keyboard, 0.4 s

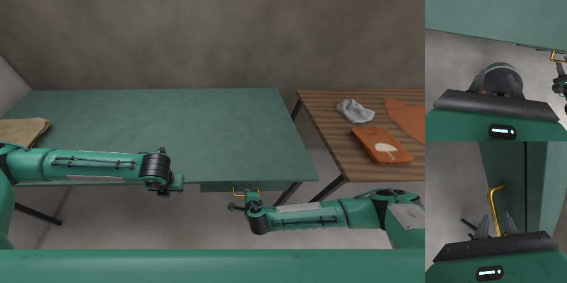R 161 779 320, 0 70 72, 0 -72 70, 33. L -151 601 265, 0 99 15, 100 0 -1, 50. Base. Head 0 50. Camera 1504, 0 77 64, 100 0 0

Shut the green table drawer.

R> r27 s28 z9
